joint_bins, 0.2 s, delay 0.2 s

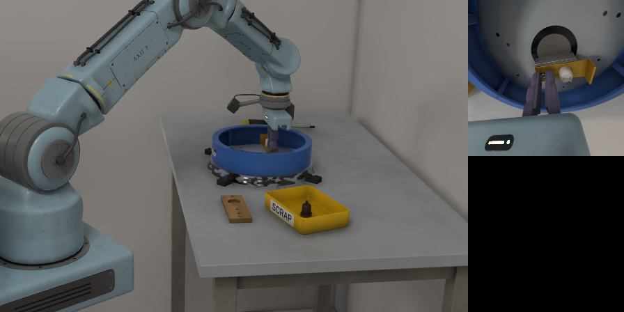R joints -10 53 -4 71 -13 66 16, 689 83 63, -1 1 -100, 50 87 0, 7. Torso joints 459. Camera -506 -1114 609, 63 70 -32, 75 -66 3

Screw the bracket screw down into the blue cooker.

118 131 106 127 147 132 197 0 128
